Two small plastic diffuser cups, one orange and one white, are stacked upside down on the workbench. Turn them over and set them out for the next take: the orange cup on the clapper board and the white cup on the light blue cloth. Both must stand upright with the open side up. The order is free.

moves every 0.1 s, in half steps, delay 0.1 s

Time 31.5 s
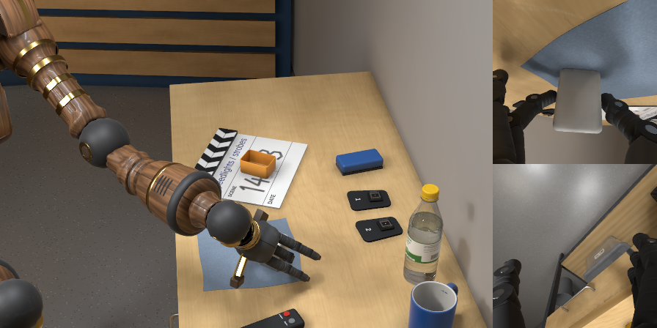C535 R417755450500600500564500577126t500425645i523574647m500574647r477574647e355725502 L507768557533577554415500553049t500538645i523418644m500472647r477413641e426720585

L500500502486500508500t500509500i500490494m500487500r500493495
L499498504479500512500t500505500i500488493r500489492
L501496506475500516500t500501500i500489493r500489492
L502496509472500517500i500491494r500491493
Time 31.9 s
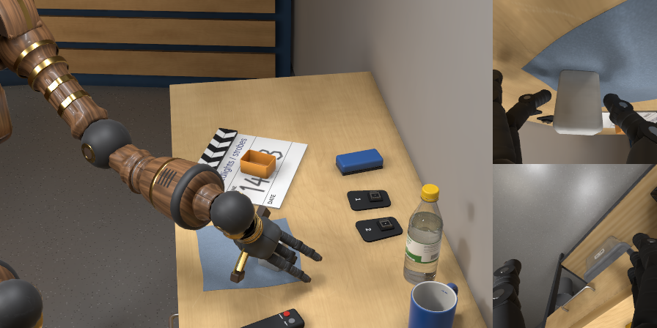C535 R417755450500600500564500577126t500425645i523574647m500574647r477574647e355725502 L507768557528585544415500553067t500545645i523409639m500460647r477405636e428724590

L502496509470500519500i500494495
L502496509470500519500i500495496r500497497
L502496509470500519500
L502496509468500520500r500498498
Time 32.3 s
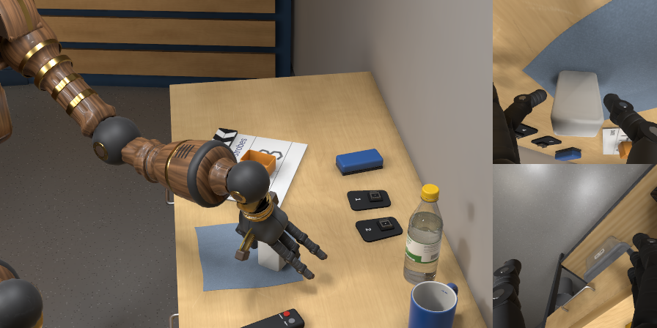C535 R417755450500600500564500577126t500425645i523574647m500574647r477574647e355725502 L508768558515596524416500553068t500544645i523403634m500459647r477399631e433726597

L504496509468500520500i500496496r500496497
L504498509470500519500i500496496
L504498509470500519500r500498498
L505498507468498520500i500497498
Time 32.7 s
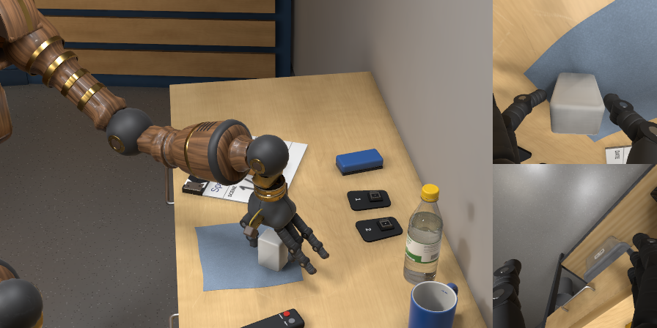C535 R417755450500600500564500577126t500425645i523574647m500574647r477574647e355725502 L508768559500600501416500554068t500544645i523401633m500459647r477397629e438726607

L505498507468498520500
L507498507468500518500i500496496
L504498509470500519500i500498498
L505498507470500519500
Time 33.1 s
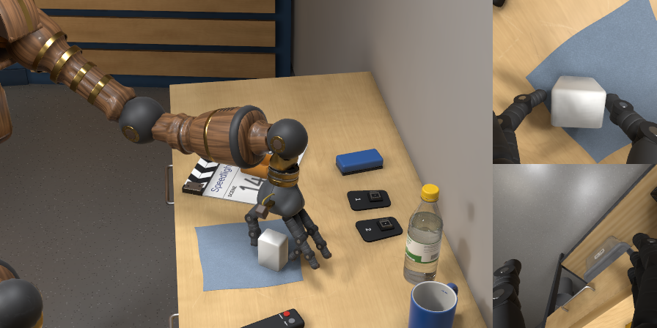C535 R417755450500600500564500577126t500425645i523574647m500574647r477574647e355725502 L509767560486596477415500553068t500544645i523398630m500459647r477397629e444724615

L505500505468500518500
L505500505468500518500
L505500507470500519500
L503500505475500516500
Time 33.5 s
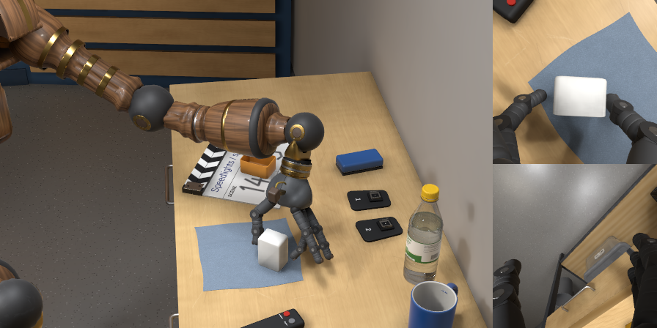C535 R417755450500600500564500577126t500425645i523574647m500574647r477574647e355725502 L510767561472585456415500553068t500544645i523398629m500459647r477397629e448720621

L502500502479500512500
L500500500486500508500
hold
hold
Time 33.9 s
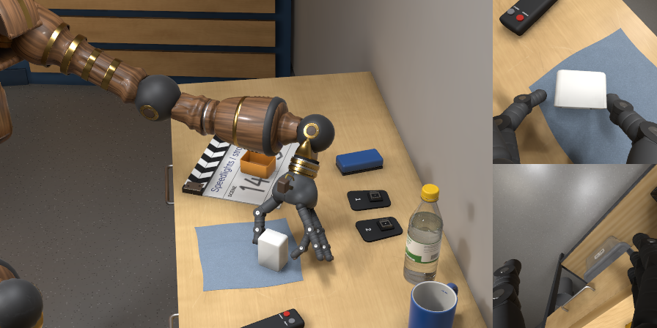C535 R417755450500600500564500577126t500425645i523574647m500574647r477574647e355725502 L510767561466576445415500553068t500544645i523398629m500459647r477397629e450717622

hold
Lt500492500m500508500
Lt500488500m500512500
Lt500488500m500512500
Lt500488500m500510500
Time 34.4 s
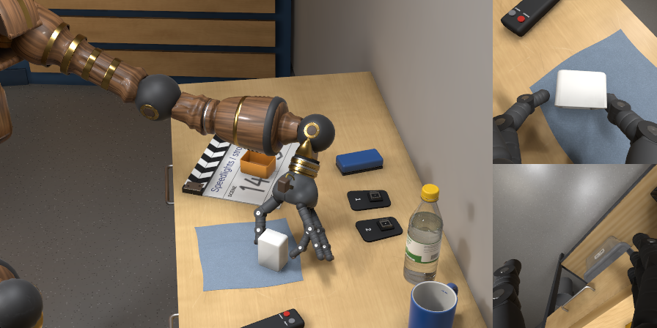C535 R417755450500600500564500577126t500425645i523574647m500574647r477574647e355725502 L510767561466576445415500553052t500537645i523398629m500467647r477397629e450717622

Lt500496499i500501501m500505499r500502501
Lt500495498i500506505m500510497r500506505
L500492500502500498500m500511497r500506505
L502474498507500495500t500493499i500506505m500512498r500506505
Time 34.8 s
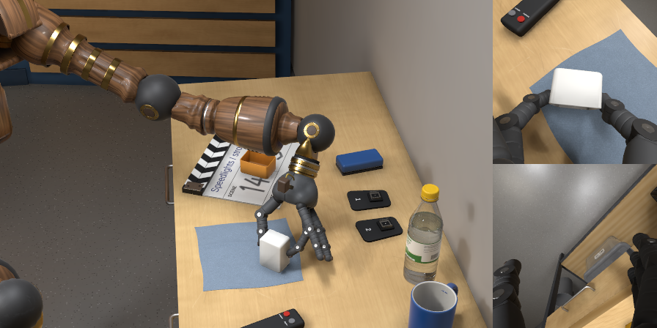C535 R417755450500600500564500577126t500425645i523574647m500574647r477574647e355725502 L510767561466577445415500553046t500533645i523401632m500470646r477401632e450717622

L503466496514502490500t500492499i500506505m500511498r500506505
L503468494521504486500i500507505r500507505
L506474491528504481500i500507505r500507504
L506476489530504479500i500506504r500507504
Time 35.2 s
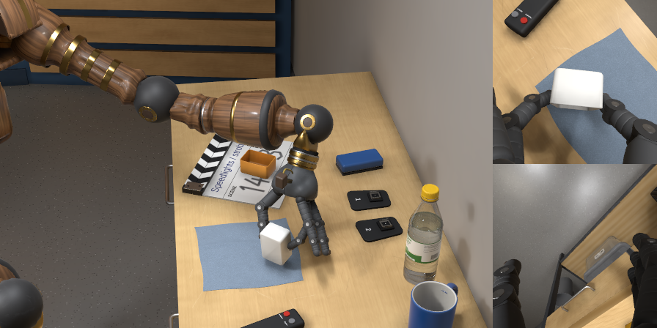C535 R417755451500600500564500577126t500425645i523574647m500574647r477574647e355725502 L511761561472585456416501555045t500533645i523408638m500470646r477408638e449717618

L504480491529504477500i500506504r500507504
L504484491529502475500r500507504
L502490492529502475500r500507504
L499492494529502477500i500501500r500506503
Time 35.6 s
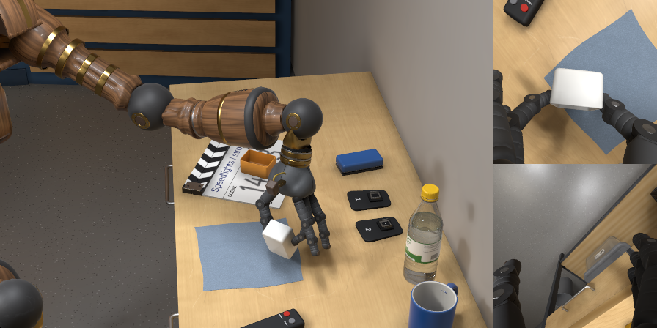C535 R417755450500600500564500577126t500425645i523574647m500574647r477574647e355725502 L513757559488597477418503557045t500533645i523414642m500470646r477417643e445718611

L497496493531502477500
L495500493531502475500
L493502495529502475500i500503501r500502501
L490504498529502477500i500504502
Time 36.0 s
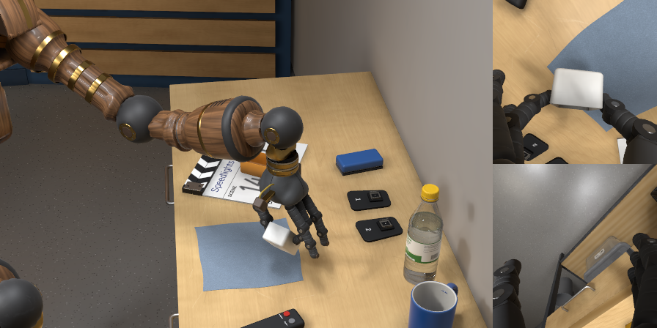C535 R417755450500600500564500577126t500425645i523574647m500574647r477574647e355725502 L513757558506600500419505559045t500533645i523416642m500470646r477421645e439722603

L485504501531502477500i500505502
L481506503531502477500
L475508505531502477500i500503501
L470510509533500478500
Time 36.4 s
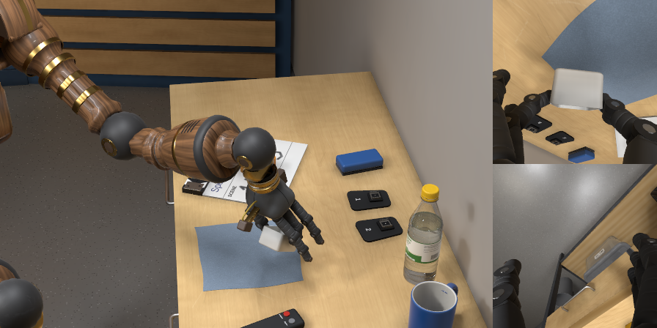C535 R417755450500600500564500577126t500425645i523574647m500574647r477574647e355725502 L510758559524595521421506562045t500533645i523421644m500470646r477423645e430728596

L465514512532500480500
L461518515532500480500
L460524519534500480500
L460528519534500480500
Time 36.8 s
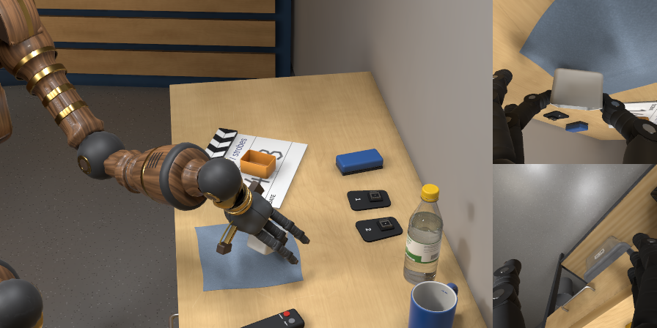C535 R417755450500600500564500577126t500425645i523574647m500574647r477574647e355725502 L502762562538582543422503563045t500533645i523422645m500470646r477423645e417737592

L464532516530502481500
L471532513525502484500
L484528509516502489500
L493524505507500495500
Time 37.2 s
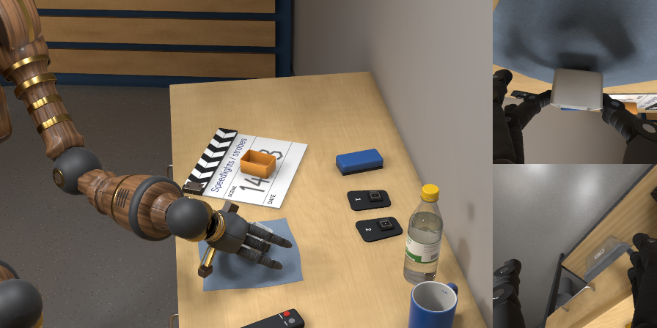C535 R417755450500600500564500577126t500425645i523574647m500574647r477574647e355725502 L495768566548566558423500564045t500533645i523422645m500470646r477423645e407743592

L498516502
hold
L500500500
hold
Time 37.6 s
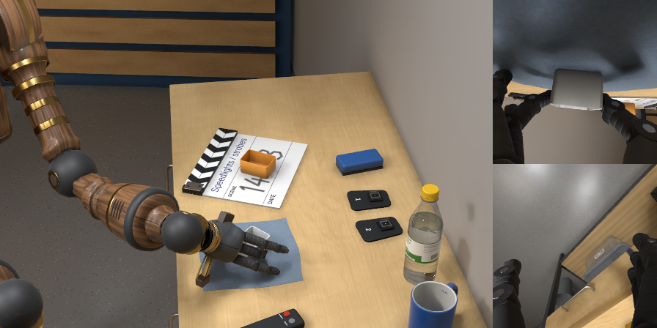C535 R417755450500600500564500577126t500425645i523574647m500574647r477574647e355725502 L495771566549564559423500564045t500533645i523422645m500470646r477423645e406743592

hold
Lt500496499m500505499
L500498500t500501500m500501500
Lt500502500m500499500
L500496500t500503500m500498500
L500494500t500504500m500496500
L500488502t500507500i500493497m500491500r500493496
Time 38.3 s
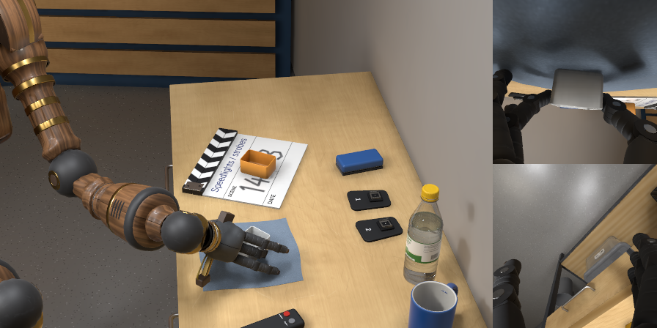C535 R417755450500600500564500577126t500425645i523574647m500574647r477574647e355725502 L495770566549564559423500564050t500536645i523422645m500468647r477423645e407743592

L498472502t500515500i500485492m500484500r500486492
L496452497t500512500i500484490r500481488
L492434488500500498500i500487491r500484490
L488424479501502496500i500489492r500488492
